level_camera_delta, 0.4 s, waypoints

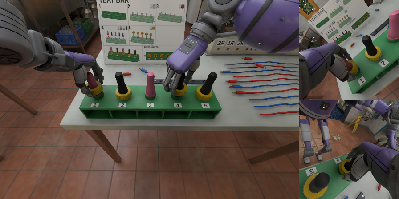R 93 257 270, 0 100 0, -82 0 -58, 45, tips 15 17 124, 24 76 126, 6 76 125, -10 43 56. L -178 258 270, -1 100 0, -17 0 -99, 44, tips 16 -17 124, 24 -75 125, 5 -77 126, -10 -43 56. Base. Head 0 50. Camera 1170, 0 77 64, 100 0 0

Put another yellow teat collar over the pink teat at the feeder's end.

R499508499500424500485t501515497i498491498m500493498r500500500 L500508500501419500485t499486497i499506499m501508497r500500500 B500500500
